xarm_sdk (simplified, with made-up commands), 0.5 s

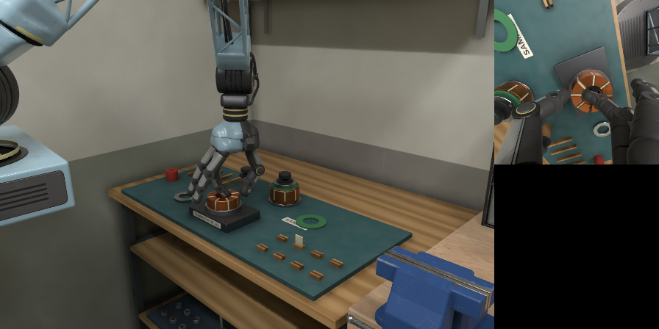R 593 5 86, -5 1 -100, -94 35 4, 24, tips 0 -25 176, 30 103 172, 0 22 178, -30 103 173. Camera -25 -826 497, 59 74 -32, 78 -63 -3
arm.set_servo_cartesian([592.7, 5.4, 85.8, 177.4, -0.6, -110.3])
arm.set_gripper_position(135)
arm.move_thumb(0.0, -25.1, 176.2)
arm.move_index(30.3, 102.9, 172.5)
arm.move_middle(0.0, 22.4, 178.2)
arm.move_ring(-30.3, 102.5, 172.8)

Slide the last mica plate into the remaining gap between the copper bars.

arm.set_servo_cartesian([593.3, -1.7, 107.3, 177.6, -0.6, -112.3])
arm.set_gripper_position(140)
arm.move_thumb(0.0, -26.1, 176.1)
arm.move_index(30.3, 124.4, 157.6)
arm.move_middle(0.0, 22.7, 178.1)
arm.move_ring(-30.3, 124.1, 157.3)
